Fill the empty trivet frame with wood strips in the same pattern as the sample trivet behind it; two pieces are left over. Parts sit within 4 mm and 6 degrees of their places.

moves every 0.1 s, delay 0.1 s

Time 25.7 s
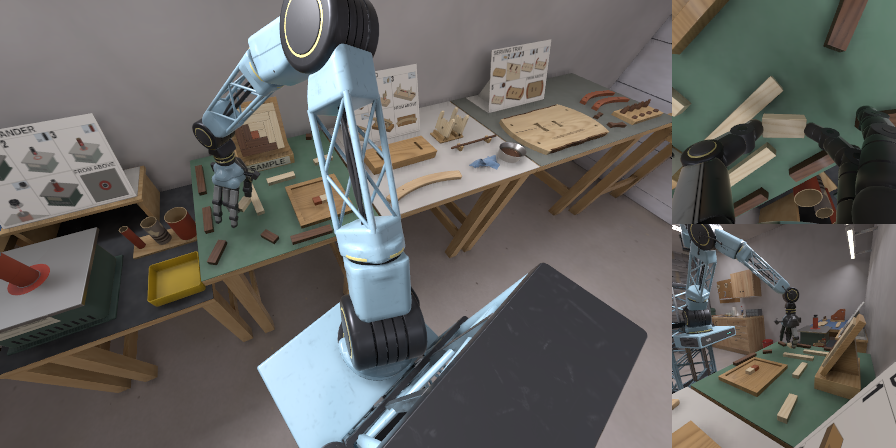C553 R417670407498600496467496406054t500460676i530600674m500538678r470600674e500531364

R574499524500527499500i500496502r500496502
R574500523499527499500
R572501523500527500500
R573502524500527500500
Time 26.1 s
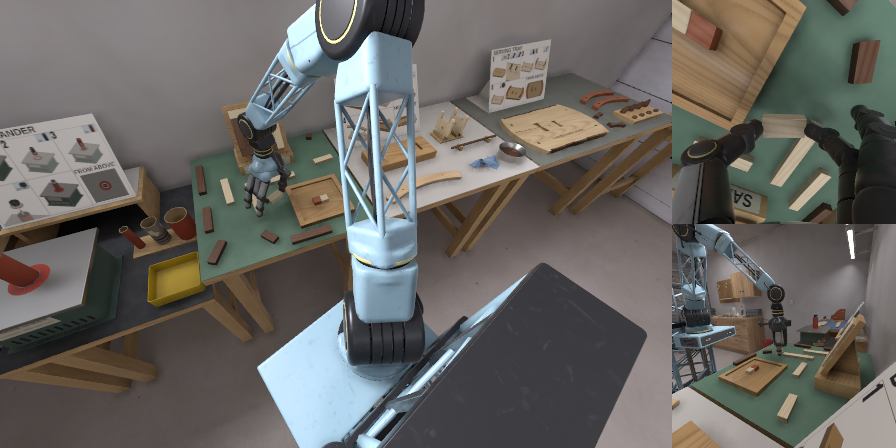C553 R442669415497600497438496421054t500460676i530596676m500538678r470595676e513526359

R568503522500525500500
R559504519499522499500
R544504514500517499500
R529504509500511500500
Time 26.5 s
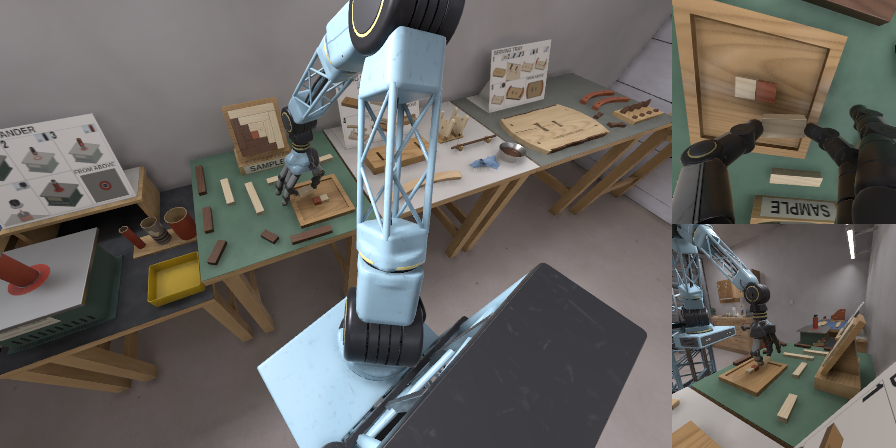C553 R472671425496600498413495451054t500460676i530594677m500538678r470594677e523523356

R516503505500505500500
R507501502500502499500
hold
hold
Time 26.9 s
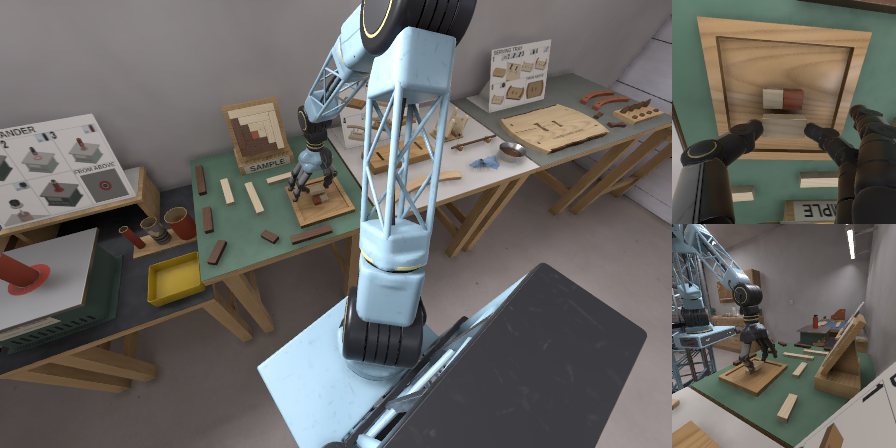C553 R481672428496600498408495461054t500460676i530594677m500538678r470594677e526523356

hold
hold
hold
R500504501
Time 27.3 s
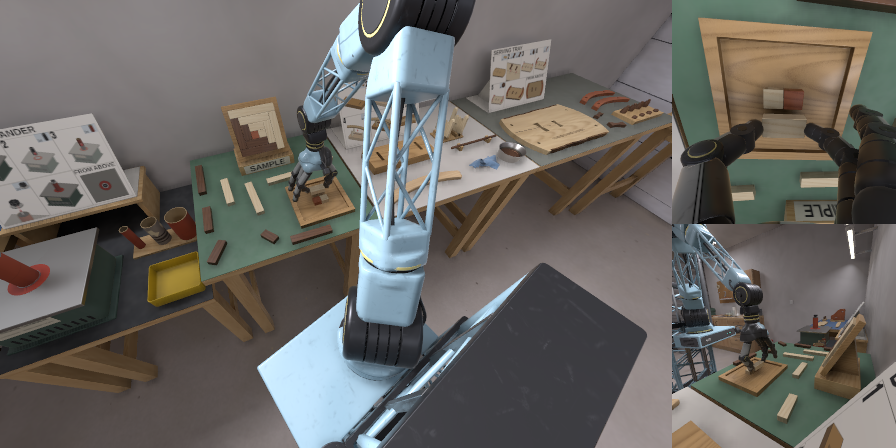C553 R481672428496600498408496461054t500460676i530594677m500538678r470594677e525523356

R500508503499501501500
R500512502
R501512501
R501511499
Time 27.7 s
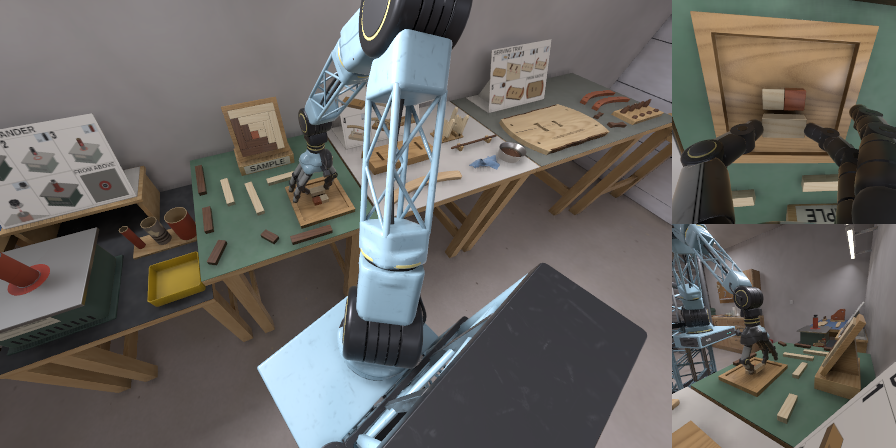C553 R480675428495600497408495462054t500460676i530594677m500538678r470594677e526525359

R501509498
R501506498
R500503497
R500501498
